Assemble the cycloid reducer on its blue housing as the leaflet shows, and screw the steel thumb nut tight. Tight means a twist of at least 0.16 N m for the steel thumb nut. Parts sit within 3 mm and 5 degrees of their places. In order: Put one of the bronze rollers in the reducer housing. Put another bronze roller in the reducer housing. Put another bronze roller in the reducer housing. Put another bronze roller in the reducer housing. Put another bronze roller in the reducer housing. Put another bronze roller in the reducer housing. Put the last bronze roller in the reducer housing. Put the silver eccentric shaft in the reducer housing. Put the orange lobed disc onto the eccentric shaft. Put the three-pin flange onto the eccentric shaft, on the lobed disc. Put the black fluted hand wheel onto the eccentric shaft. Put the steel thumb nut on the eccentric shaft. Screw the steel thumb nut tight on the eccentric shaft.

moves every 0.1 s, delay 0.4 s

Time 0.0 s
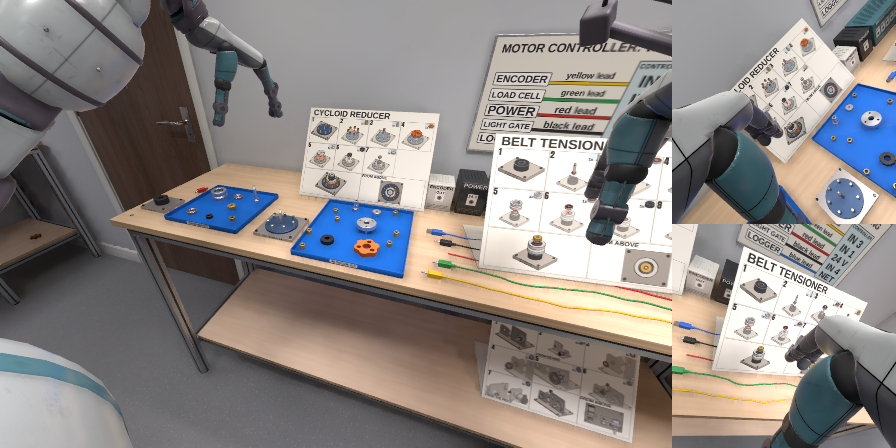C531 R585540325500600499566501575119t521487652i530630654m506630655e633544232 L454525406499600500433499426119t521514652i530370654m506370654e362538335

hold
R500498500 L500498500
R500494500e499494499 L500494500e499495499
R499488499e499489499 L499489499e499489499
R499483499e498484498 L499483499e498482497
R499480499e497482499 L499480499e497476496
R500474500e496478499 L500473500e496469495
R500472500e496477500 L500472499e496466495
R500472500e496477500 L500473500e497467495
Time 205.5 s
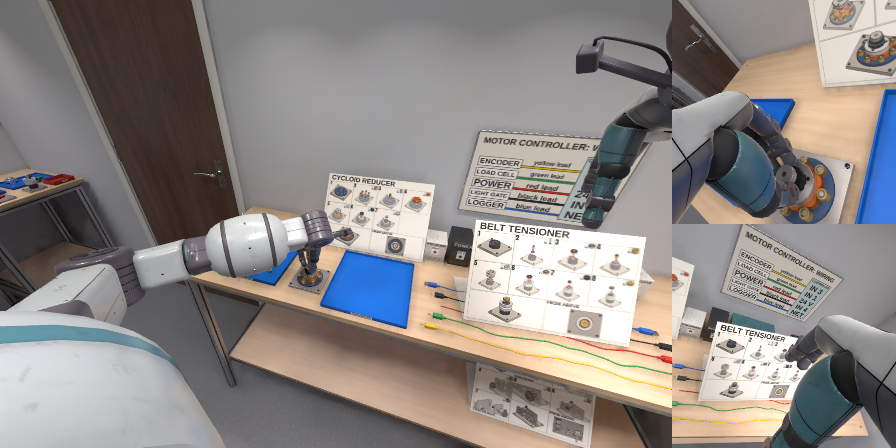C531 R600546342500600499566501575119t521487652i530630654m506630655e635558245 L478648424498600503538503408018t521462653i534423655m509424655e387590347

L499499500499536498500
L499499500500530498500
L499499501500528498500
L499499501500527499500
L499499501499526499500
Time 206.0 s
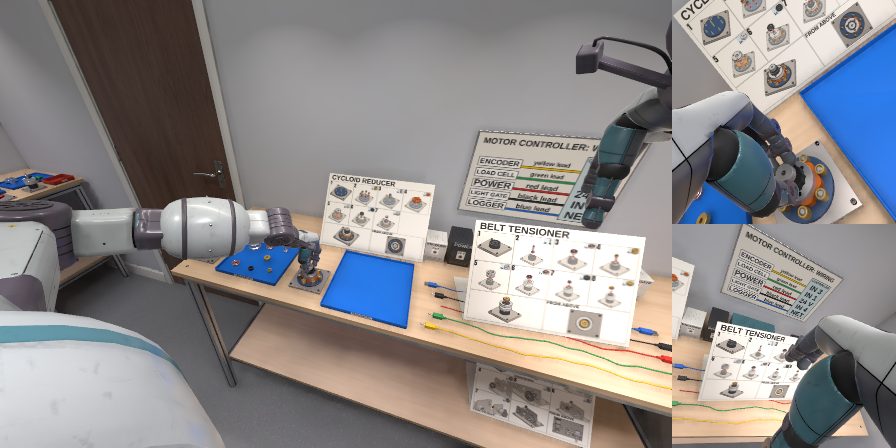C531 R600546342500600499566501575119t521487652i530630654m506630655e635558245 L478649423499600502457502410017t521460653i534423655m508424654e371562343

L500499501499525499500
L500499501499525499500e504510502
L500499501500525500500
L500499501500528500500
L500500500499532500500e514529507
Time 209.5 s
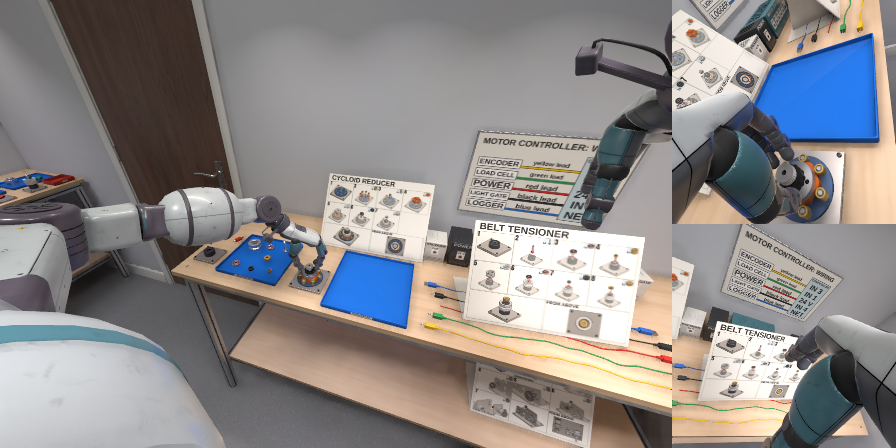C531 R600547342500600499566501575119t521487652i530630654m506630655e635558245 L477649424501600500405501468035t521469653i534415655m509414654e373564345

L501501498501474500500
L502500499501472500500
L501500500501472500500
L501500500501471500500
L501501500501465500500
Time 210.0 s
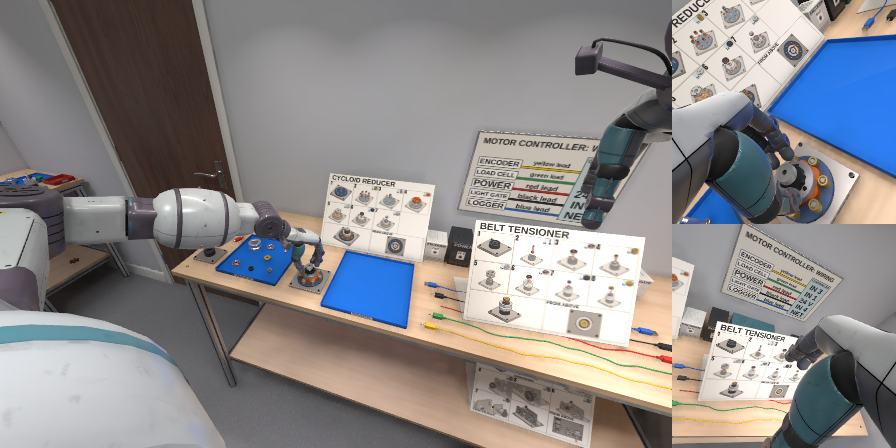C531 R600546342500600499566501575119t521487652i530630654m506630655e635558245 L477649424501600501429502430034t521469653i534415655m509415654e370556343

L502500500500456501500
L502500500500449501500
L502500500500446501500
L502500500500448502500
L502500499500455503500
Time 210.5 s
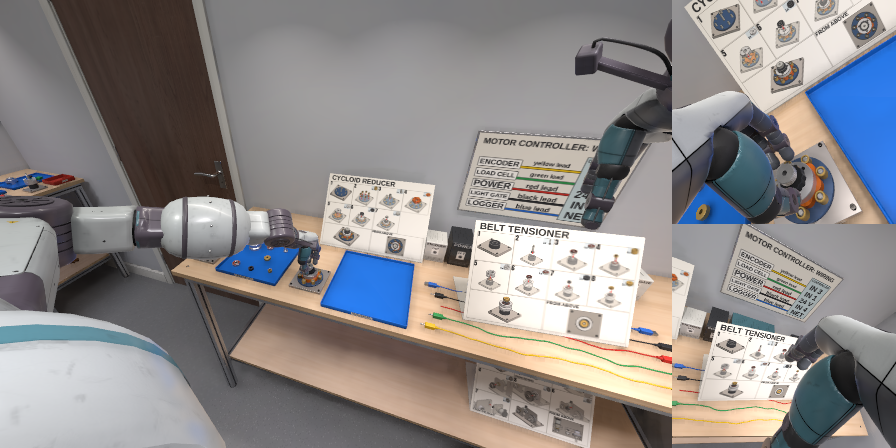C531 R600546342500600499566501575119t521487652i530630654m506630655e635558245 L478649424501600502476503403034t521469653i534415655m509415654e372561343

L502500499500467503500
L501501499500483502500
hold
hold
hold
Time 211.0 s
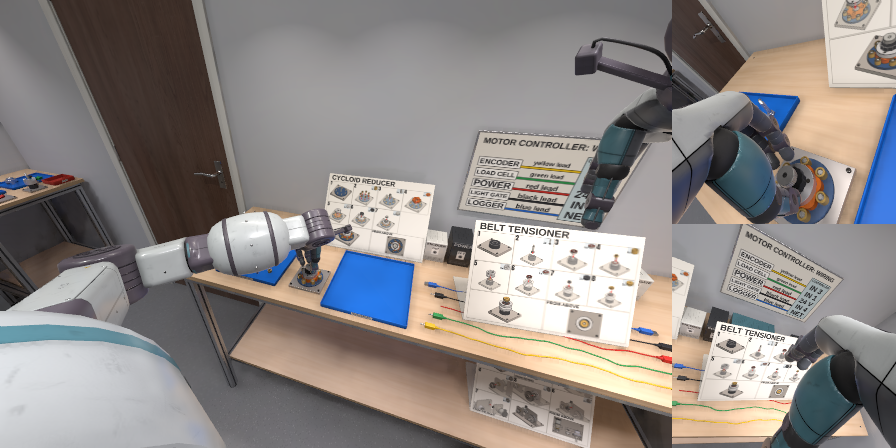C531 R600546342500600499566501575119t521487652i530630654m506630655e635558245 L478648424500600502557502418034t521469653i534415655m509415654e388590347

L500500500500500501500t500499500i500502500
Lt500496500i500505500m500504500
Lt500495500i500506500
Li500506500m500505500
Lt500496500i500506500m500505500
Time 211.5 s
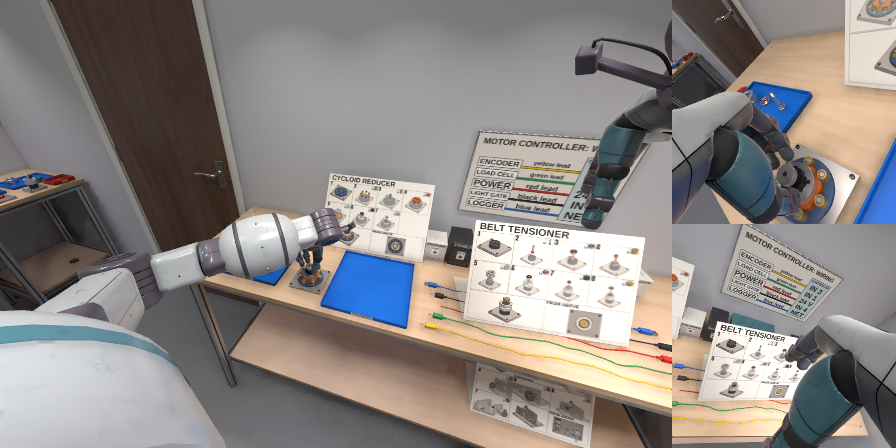C531 R600546342500600499566501575119t521487652i530630654m506630655e635558245 L478648424498600502564503423034t521469653i534415655m509415654e394595349

Lt500496500i500506500m500505500
Li500501499m500505500
Lt500501500m500505500
L500500500500501500500m500501500
L500500500500510500500t500496499i499505499
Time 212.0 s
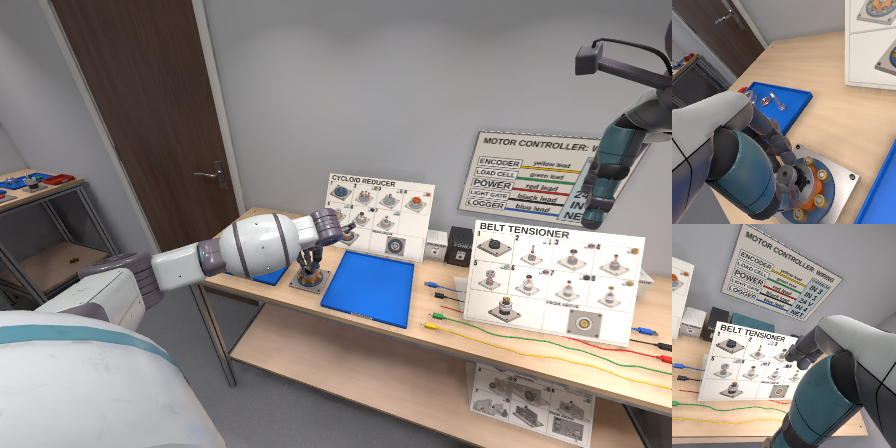C531 R600546342500600499566501575119t521487652i530630654m506630655e635558245 L478648424498600502564503423022t522464653i534422655m509421654e394595349

L500500500500523500500t500491498i499507499m500502498
L499500500500537500500t500494499i500505500m500502499
L498500499500547499500t500494499
L498500499500552499500t500493498i499504499m500502499
L498500499499553499500t500492498i499505499m500503499
